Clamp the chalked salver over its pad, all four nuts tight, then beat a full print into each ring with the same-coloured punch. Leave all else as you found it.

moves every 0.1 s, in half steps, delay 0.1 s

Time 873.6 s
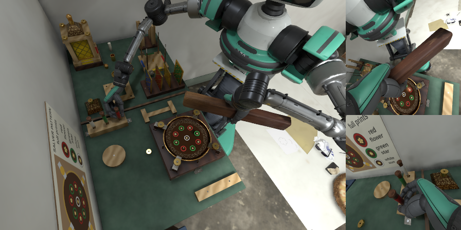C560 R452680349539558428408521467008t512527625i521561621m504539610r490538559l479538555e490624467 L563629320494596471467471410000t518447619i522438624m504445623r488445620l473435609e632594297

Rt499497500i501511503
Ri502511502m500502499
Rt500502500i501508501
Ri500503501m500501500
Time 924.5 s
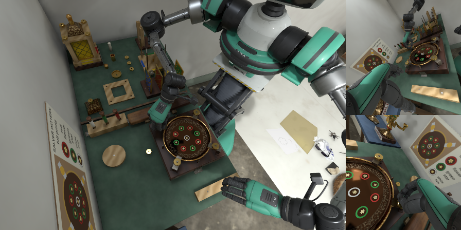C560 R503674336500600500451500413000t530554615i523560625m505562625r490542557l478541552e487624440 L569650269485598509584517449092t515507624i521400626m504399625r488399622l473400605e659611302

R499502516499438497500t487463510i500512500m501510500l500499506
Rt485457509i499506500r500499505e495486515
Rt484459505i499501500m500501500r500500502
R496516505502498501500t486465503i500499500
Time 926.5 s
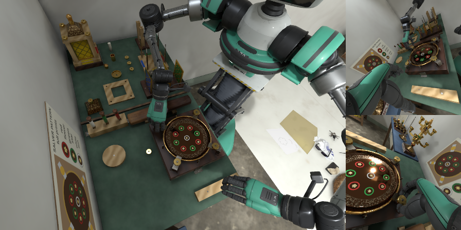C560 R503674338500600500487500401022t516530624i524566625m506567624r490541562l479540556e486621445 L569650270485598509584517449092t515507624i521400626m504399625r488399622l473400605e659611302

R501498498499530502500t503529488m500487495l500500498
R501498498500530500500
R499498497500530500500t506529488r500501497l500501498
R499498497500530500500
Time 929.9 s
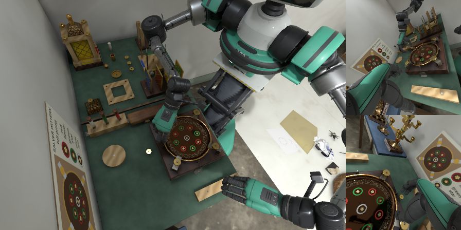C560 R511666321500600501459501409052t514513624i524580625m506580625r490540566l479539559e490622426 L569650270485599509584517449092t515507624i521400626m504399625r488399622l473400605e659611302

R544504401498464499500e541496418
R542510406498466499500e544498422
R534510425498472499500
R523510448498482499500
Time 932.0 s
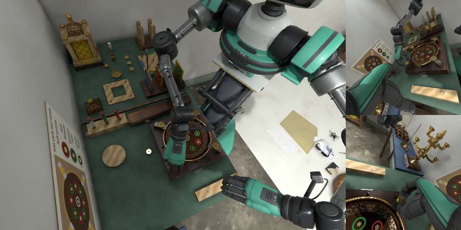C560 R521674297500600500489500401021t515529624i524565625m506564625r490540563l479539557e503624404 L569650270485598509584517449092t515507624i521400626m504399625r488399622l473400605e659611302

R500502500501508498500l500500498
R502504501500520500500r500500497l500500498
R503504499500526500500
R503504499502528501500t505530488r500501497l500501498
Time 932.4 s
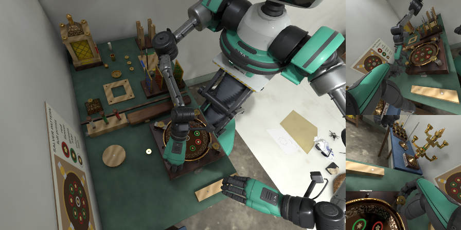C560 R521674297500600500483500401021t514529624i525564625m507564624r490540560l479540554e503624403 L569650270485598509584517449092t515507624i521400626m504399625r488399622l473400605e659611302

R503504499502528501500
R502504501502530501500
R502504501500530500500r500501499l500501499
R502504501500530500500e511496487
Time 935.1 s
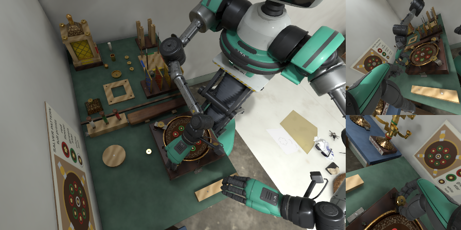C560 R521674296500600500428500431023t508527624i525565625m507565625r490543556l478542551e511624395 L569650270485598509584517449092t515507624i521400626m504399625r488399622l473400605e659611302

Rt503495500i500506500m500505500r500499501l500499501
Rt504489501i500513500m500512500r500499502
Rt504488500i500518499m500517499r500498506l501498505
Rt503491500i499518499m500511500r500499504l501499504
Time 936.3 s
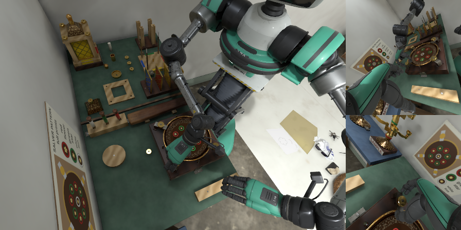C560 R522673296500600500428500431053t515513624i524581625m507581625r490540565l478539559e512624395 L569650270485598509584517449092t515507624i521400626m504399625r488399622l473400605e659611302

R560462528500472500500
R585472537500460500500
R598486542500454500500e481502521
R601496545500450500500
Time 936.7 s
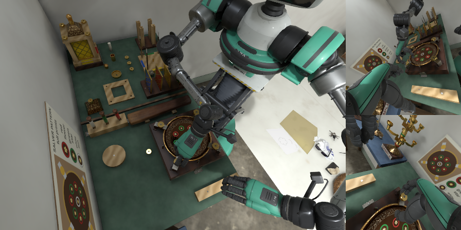C560 R532666301500600500441500419053t515513624i524580625m507581625r490540566l478539559e508623398 L569650270485598509584517449092t515507624i521400626m504399625r488399622l473400605e659611302

R601500545501450498500
R597506544503452499500
R590510539501456498500
R568512530501468498500e499504502
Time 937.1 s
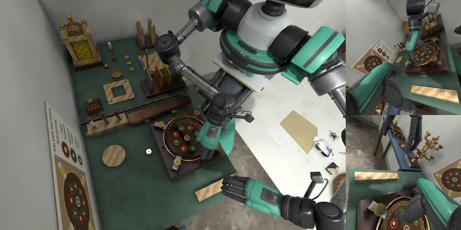C560 R553666310500600500472500404052t515513624i524580625m507581625r490540566l478539559e506625401 L569650270485598509584517449092t515507624i521400626m504399625r488399622l473400605e659611302

R542510520501478498500
R518504508
R505502504
R502500501500500500500
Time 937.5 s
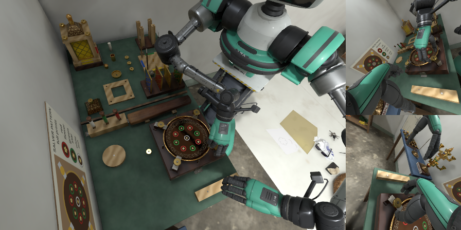C560 R563668315500600500489500401052t515513624i524580625m507581625r490540566l478539559e506626402 L569650270485598509584517449092t515507624i521400626m504399625r488399622l473400605e659611302

R500500500
R500502500t500503500i500497500m500497500
R497510501t500508500i500492500m500492500
R499518504t500512500i500488500m500488500
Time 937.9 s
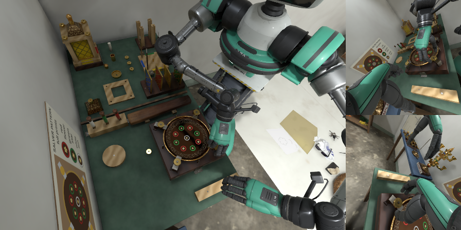C560 R563668315500600500490500401050t515514624i524579625m507579625r490540566l478539559e506626402 L569650270485598509584517449092t515507624i521400626m504399625r488399622l473400605e659611302

R499524504t500511500i500488500m500488500
R499524502t500510500i500488500m500488500
R500518500t500510500i500489500m500489500
R500512500i500499500m500499500
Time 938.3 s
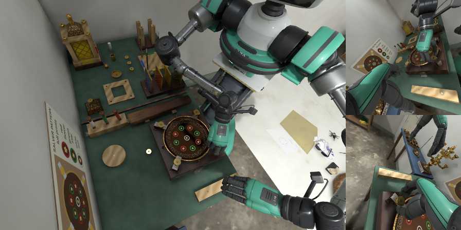C560 R563673315500600500489500401025t515526624i524565626m507566626r490540566l478539559e506628403 L569650270485598509584517449092t515507624i521400626m504399625r488399622l472400605e659611302

R501508503t501510497i499496498m499496498r500501499l501500499
Rt502522492i498491496m499491495r500500497l501500497
Rt503529488i497485494m499486493
Rr500500497
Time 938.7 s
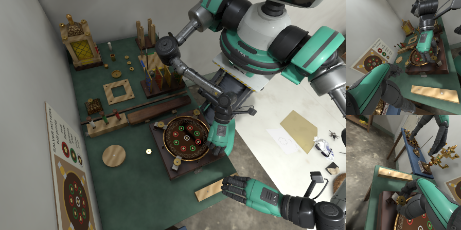C560 R563674315500600500489500401022t515528624i524565625m506565625r490540564l479540558e506629403 L569650270485598509584517449092t515507624i521400626m504399625r488399622l472400605e659611302

Rt503529489i497483495m500485494r500500497l500500498
R500502500500502500500l501500498
R500502500500510500500r500500497l501501498
R502502501500522500500r500501497l500501498
R502502501502528501500
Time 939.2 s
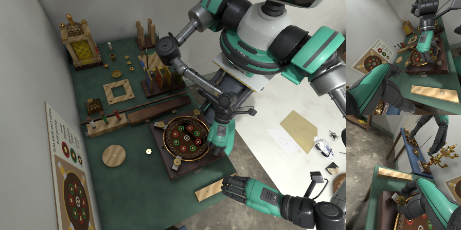C560 R563674315500600500487500401021t515528624i524564625m506564625r490540561l479540555e507629403 L569650270485598509584517449092t515507624i521400626m504399625r488399622l472400605e659611302

R502502501502528501500r500501497l500500498
R502502501502528501500
R502502501500530500500r500501498l500501498
R499502502500530500500
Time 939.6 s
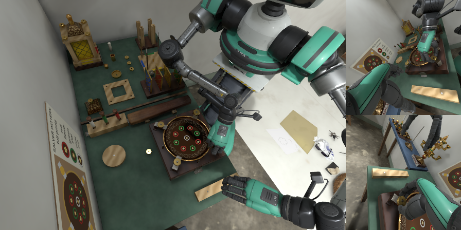C560 R563674315500600500468500405021t511528624i524563625m506565625r490541557l479540553e510631400 L569650270485598509584517449092t515507624i521400626m504399625r488399622l473400605e659611302

R499502502502528501500t510529489i498486495m499484494r500501499
R499502502501530503500e520500483
R499502502501530503500t513529489i497486495m499483493r499502499
R499502502500522500500
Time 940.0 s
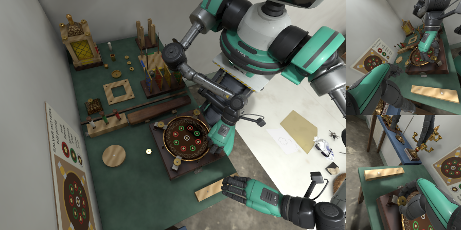C560 R563674315500600500450500413020t508529623i525562625m506566625r490542556l478542551e514632397 L569650270485598509584517449092t515507624i521400626m504399625r488399622l473400605e659611302

R499502502500516500500
R499502502502512501500
R499502502502512501500t515529489
R499502502500512500500e504492493
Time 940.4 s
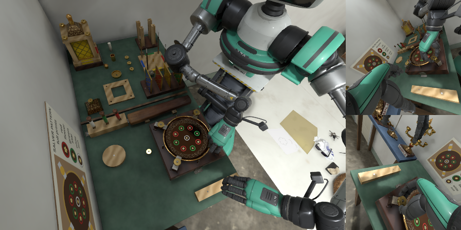C560 R563674315500600500440500420020t509529623i525562625m506566625r490543556l478542551e517632395 L569650270485598509584517449092t515507624i521400626m504399625r488399622l473400605e659611302

R499502502500512500500
R499502502502510501500e503488490
R499502502503510499500t515530488
R499502502500512500500e502490492
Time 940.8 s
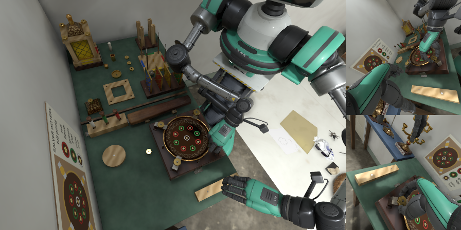C560 R563674315500600500435500424020t510529624i525562625m506566625r490543556l478542551e518630394 L569650270485598509584517449092t515507624i521400626m504399625r488399622l473400605e659611302

R499502502500512500500
R499502502502512501500
R499502502503512499500
Rt515530488i496485494
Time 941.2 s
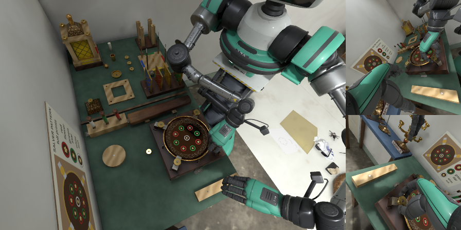C560 R563674315500600500430500428020t511529624i525562625m506566625r490543556l478542551e518629393 L569650270485598509584517449092t515507624i521400626m504399625r488399622l473400605e659611302

R500500500500500500500
hold
hold
Rt502526490m500482492
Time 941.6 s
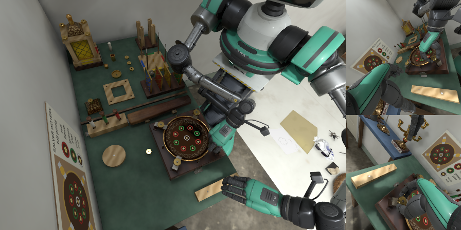C560 R563674314500600500430500429019t517529624i524562625m506566625r490543556l478542551e519629392 L569650270485598509584517449092t515507624i521400626m504399625r488399622l473400605e659611302

Rt491512495i499489496m500486494
R501498504500500500500t490503499i499491497
hold
Rt490507497i498488496m500486494
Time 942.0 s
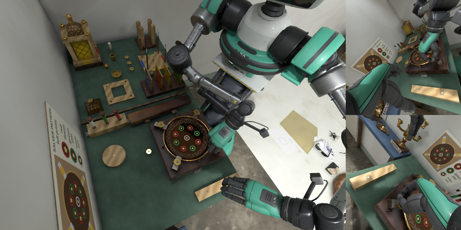C560 R562674313500600500429500429000t529551616i523557623m506560624r490543556l478542551e519629392 L569650269485598509584517449092t515507624i521400626m504399625r488399622l473400605e659611302

Rm500486494
Rt494507498
R505498510t493504500i499491497m499489496r500500501
R506498514t491490504i501502500m499500499r500498504l500499501
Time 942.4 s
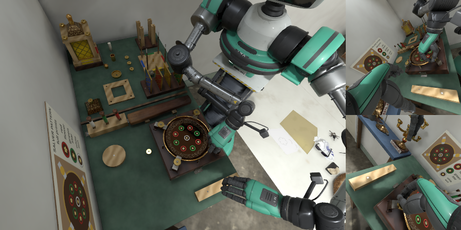C560 R562674313499600499429499429000t529550617i522556624m507559624r490543556l478542551e519629392 L569650269485598509584517449092t515507624i521400626m504399625r488399622l473400605e659611302

R506498514t491474507i501512502m500510501r500497508l500499504
R507498513t490470507i501516501m500512501r500498505l501498507
Rt488464508m500512501
Rt485464506m500506500r500500502
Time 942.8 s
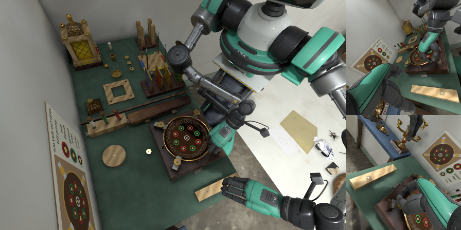C560 R563674313500600499429499429005t529546618i523566626m507567625r490540562l478540555e519629392 L569650269485598509584517449092t515507624i521400626m504399625r488399622l473400605e659611302

Rt484473502i500502500m500502500l500500502
Rt494497500r500500502
Rt500507500m500499500r500500502
Rt503511500
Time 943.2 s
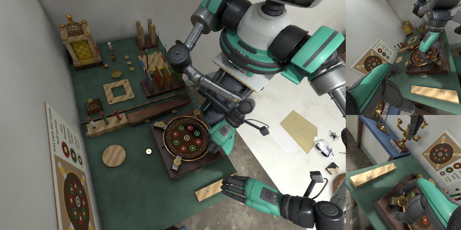C560 R563674315500600500429500429048t512510624i524573626m506573625r490540564l478539559e519629392 L569650270485598509584517449092t515507624i521400626m504399625r488399622l473400605e659611302

R500498506501476498500
R498498512501438498500r500500501
R496500513501412498500e429482551
R498500508501404498500e434476550
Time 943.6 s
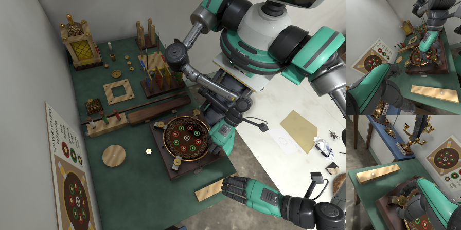C560 R563674315500600500438500422038t515520624i524573626m506572625r490540565l478540559e514629396 L569650270485598509584517449092t515507624i521400626m504399625r488399622l473400605e659611302

R499498502499426497500e455480536
R502498501499462497500
R502498501i500499500
hold
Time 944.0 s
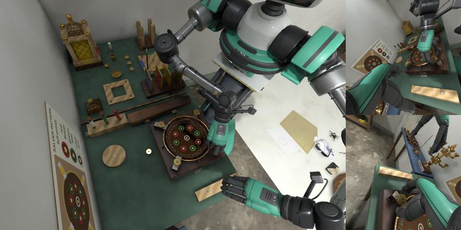C560 R563674317500600501490501401037t515521624i524573626m506572625r490540566l478540559e505625403 L569650270485598509584517449092t515507624i521400626m504399625r488399622l472400605e659611302

Ri500498500
R499500497t500506500i500493500
R498502493500502500500t500511500i500488500
R501502492t500512500i500499500
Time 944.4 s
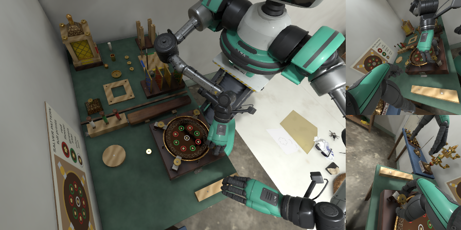C560 R563674317500600500491501400037t515521624i524572626m506573625r490540566l478540559e505625403 L569650270485598509584517449092t515507624i521400626m504399625r488399622l472400605e659611302

Rt500506500i499497499m500499500
R500500500t501506498i499495498m500495499r500500499l501500499
Rt503516494i499488497m499490497r500500497l501500498
Rt503523491i498485496m499488496l501500497
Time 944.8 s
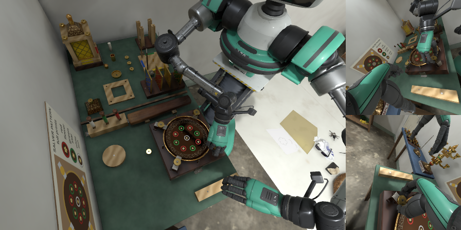C560 R563674316500600501490501401026t514528625i524567626m506571625r490540566l478540559e505625402 L569650270485598509584517449092t515507624i521400626m504399625r488399622l473400605e659611302

Rt502514495i498490497m500495498r500500497
R500498500500508500500t502516495i498490497r500500497l501500498
R500498500500518500500t503519493i498489496m500495498l500500498
R501498498499526502500t503518494i498490497r500500497l500500498
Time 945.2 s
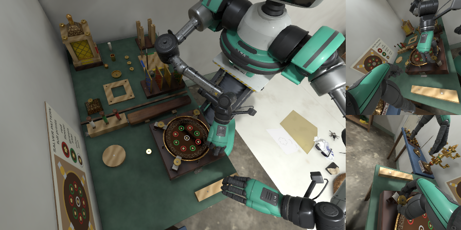C560 R563675316500600501488501401022t514529624i524566625m506567624r490540562l479540556e506626402 L569650270485598509584517449092t515507624i521400626m504399625r488399622l473400605e659611302

R501498498499530502500t504521493i498487496m500492497l500500498
R500498500499530502500t506524492i498486496m500490497r500501497l500501498
R498498499500530500500t508527490i498485495m500489496r500501497l500501498
R498498499500530500500t509529489i497485495m499488496l500501498
